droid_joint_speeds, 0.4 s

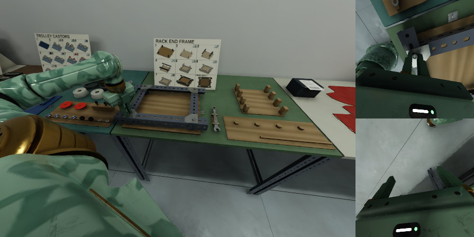R joints 41 122 -22 122 149 -99 47, 341 -457 208, 0 -1 -100, 0 100 -1, 110. L joints 122 109 -104 125 126 -118 -30, 320 494 76, 0 0 -100, 100 8 0, 13. Torso joints 215. Base. Head 42 46. Camera 181 54 444, 51 47 -72, 67 -74 0

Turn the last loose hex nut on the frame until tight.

[-0.01, -0.01, 0.00, 0.00, -0.01, 0.00, 0.01, 0.00, 0.31, 0.02, -0.24, -0.01, 0.04, -0.17, -2.00, 0.92, 0.004, 0.000, 0.000, 0.000, 0.00, 0.00]
